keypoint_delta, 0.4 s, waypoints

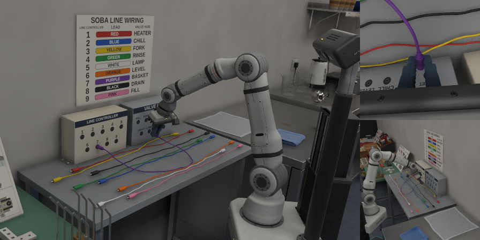R -58 605 1606, -27 91 31, -74 1 -67, 13. Base. Camera 681, 3 32 95, 100 -9 0

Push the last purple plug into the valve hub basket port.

R485519520478499485501499498 B500500500
